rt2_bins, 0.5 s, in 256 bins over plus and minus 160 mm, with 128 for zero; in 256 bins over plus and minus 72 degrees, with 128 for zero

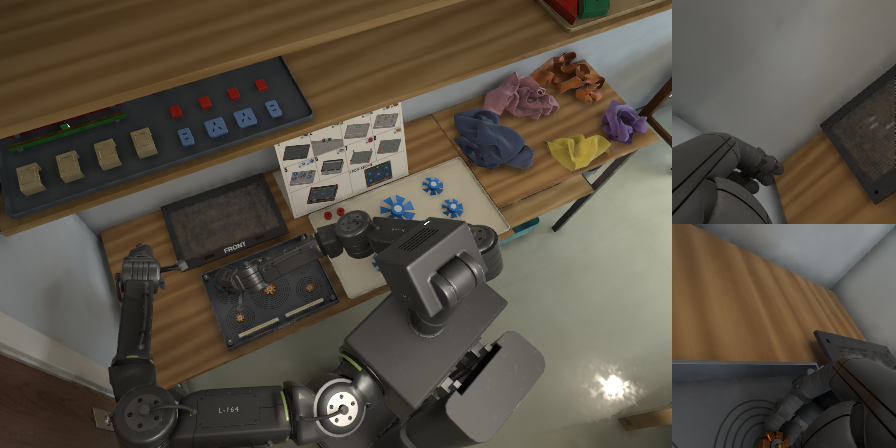R 542 157 20, 1 0 -100, 93 36 1, 18, tips 12 22 105, 20 52 105, 5 54 105, -8 36 49, -18 34 44. L 599 279 283, 0 0 -100, -97 26 0, 81, tips 13 10 103, 18 -89 104, 3 -90 105, -11 -90 102, -24 -88 86. Base. Camera 11 319 1362, 31 -36 -88, -71 -71 4

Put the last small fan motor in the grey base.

0 128 128 128 128 128 128 133 128 111 130 129 137 128 128 141 129 128 127 131 128 127 129 128 128 128 128 128 128 0 128 128 128 128 128 128 128 128 128 128 128 128 128 128 128 128 128 128
